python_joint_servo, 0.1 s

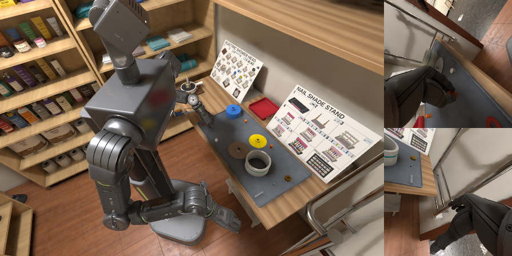R joints -17 18 -9 130 3 -75 19, 380 -200 138, 0 0 -100, 100 0 0, 81, tips 13 -10 103, 18 89 104, 3 90 105, -11 90 102, -24 88 86. L joints -55 12 24 121 64 -42 -90, 204 328 54, 27 24 -93, -67 74 -1, 6, tips 13 -28 104, 19 -44 105, 5 -50 105, -8 -35 50, -18 -34 45. Torso joints 930. Base. Camera 399 -407 925, -26 60 -75, 96 27 -11
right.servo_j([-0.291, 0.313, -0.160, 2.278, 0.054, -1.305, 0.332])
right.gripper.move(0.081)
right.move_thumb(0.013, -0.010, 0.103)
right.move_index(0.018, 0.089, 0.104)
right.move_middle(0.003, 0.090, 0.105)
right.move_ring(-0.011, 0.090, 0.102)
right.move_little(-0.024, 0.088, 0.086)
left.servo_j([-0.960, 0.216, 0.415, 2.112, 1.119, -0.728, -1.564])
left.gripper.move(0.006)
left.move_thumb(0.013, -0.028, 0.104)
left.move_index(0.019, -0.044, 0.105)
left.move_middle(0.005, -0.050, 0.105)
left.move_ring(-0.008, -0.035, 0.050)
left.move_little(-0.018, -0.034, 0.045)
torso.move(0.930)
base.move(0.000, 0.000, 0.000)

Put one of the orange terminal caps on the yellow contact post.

left.servo_j([-1.024, 0.133, 0.577, 2.169, 1.128, -0.716, -1.419])
left.gripper.move(0.000)
left.move_thumb(0.012, -0.035, 0.102)
left.move_index(0.019, -0.042, 0.104)
left.move_middle(0.005, -0.046, 0.104)
left.move_little(-0.017, -0.034, 0.045)
